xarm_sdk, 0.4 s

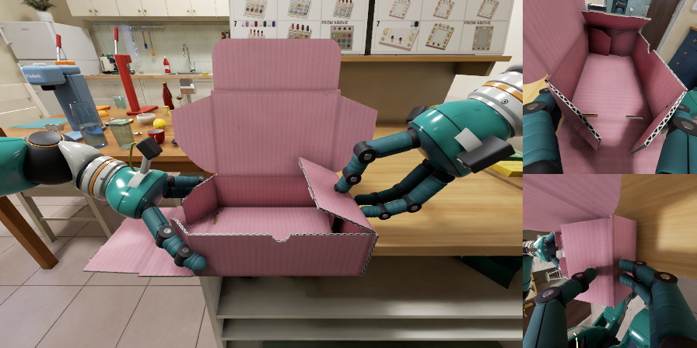R 417 -134 906, 13 65 -75, 2 -76 -65, 31, tips 0 -28 145, 12 21 147, -12 21 147. L 430 72 853, -5 -91 -41, -100 3 5, 126, tips 0 85 140, 12 -70 147, -12 -71 147. Base. Head 0 30. Camera 198 0 1065, 87 0 -50, 0 -100 0
right.set_servo_cartesian([416.6, -133.7, 905.5, -139.2, -6.5, -4.0])
right.set_gripper_position(211)
right.move_thumb(0.0, -27.5, 145.0)
right.move_index(11.5, 20.7, 146.6)
right.move_middle(-11.5, 21.2, 146.9)
left.set_servo_cartesian([429.8, 72.3, 852.7, 172.7, -65.3, -85.0])
left.set_gripper_position(850)
left.move_thumb(0.0, 84.8, 139.9)
left.move_index(11.5, -70.3, 146.8)
left.move_middle(-11.5, -70.8, 147.1)
base.move(0.0, 0.0, 0.0)
head.move(-0.1, 29.9)

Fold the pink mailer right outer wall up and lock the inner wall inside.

right.set_servo_cartesian([417.7, -129.4, 901.7, -154.1, -7.7, -2.6])
right.set_gripper_position(187)
right.move_thumb(0.0, -24.2, 146.7)
right.move_index(11.5, 20.8, 146.6)
right.move_middle(-11.5, 21.3, 146.9)
left.set_servo_cartesian([428.9, 64.6, 851.3, 171.7, -65.3, -84.0])
left.move_thumb(0.0, 89.3, 136.7)
left.move_index(11.5, -76.0, 145.1)
left.move_middle(-11.5, -76.9, 144.7)
base.move(-0.1, 0.1, 0.0)
